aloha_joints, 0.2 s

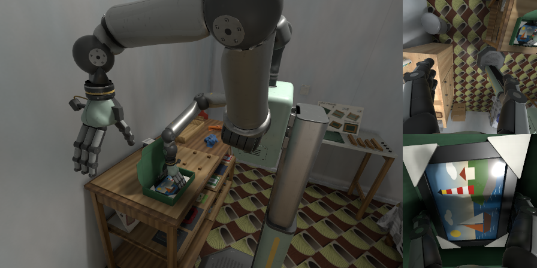R joints 76 8 -115 81 -61 -9 -16, 477 -18 30, 0 0 -100, -100 0 0, 126, tips 0 -85 139, 23 83 142, 0 82 142, -23 82 142. L joints 9 139 1 117 -74 48 -149, 367 447 522, 0 0 -100, 0 -100 0, 126, tips 0 76 145, 23 -74 147, 0 -74 147, -23 -74 147. Torso joints 859. Base. Camera -7 762 798, 34 -84 -43, -92 -40 6
[0.153, 2.430, 0.018, 2.037, -1.283, 0.837, -2.609, 1.00, 0.000, 0.076, 0.145, 0.023, -0.074, 0.147, 0.000, -0.074, 0.147, -0.023, -0.074, 0.147, 1.334, 0.141, -2.010, 1.410, -1.067, -0.165, -0.286, 1.00, 0.000, -0.085, 0.139, 0.023, 0.083, 0.142, 0.000, 0.082, 0.142, -0.023, 0.082, 0.142, 0.859, 0.000, 0.000, 0.000]

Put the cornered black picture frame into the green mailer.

[0.155, 2.429, 0.017, 2.038, -1.284, 0.836, -2.609, 1.00, 0.000, 0.076, 0.145, 0.023, -0.074, 0.147, 0.000, -0.074, 0.147, -0.023, -0.074, 0.147, 1.352, 0.152, -1.998, 1.440, -1.084, -0.164, -0.269, 1.00, 0.000, -0.085, 0.140, 0.023, 0.083, 0.141, 0.000, 0.082, 0.141, -0.023, 0.083, 0.141, 0.859, 0.000, 0.000, 0.000]
